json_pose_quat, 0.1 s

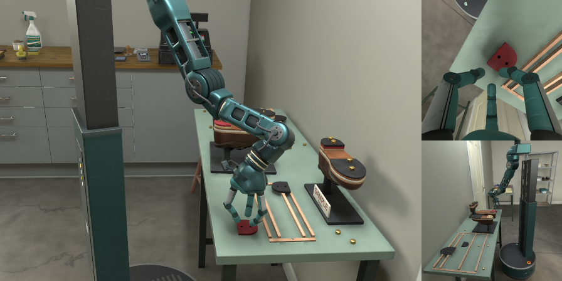R 198 -386 60, -1 0 -100, 98 -21 -1, 31, tips 0 -24 153, 21 12 153, -20 12 153. Base. Camera -288 -1155 657, 40 83 -39, 91 -42 3
{"arm": {"position": [0.198, -0.386, 0.060], "rotation": [0.001, -0.777, -0.629, 0.003], "gripper": 0.031, "thumb": [0.000, -0.024, 0.153], "index": [0.021, 0.012, 0.153], "middle": [-0.020, 0.012, 0.153]}, "base": [0.000, 0.000, 0.000]}

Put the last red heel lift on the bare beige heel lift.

{"arm": {"position": [0.207, -0.377, 0.062], "rotation": [0.001, -0.792, -0.610, 0.003], "gripper": 0.037, "thumb": [0.000, -0.029, 0.153], "index": [0.025, 0.015, 0.153], "middle": [-0.025, 0.014, 0.153]}}
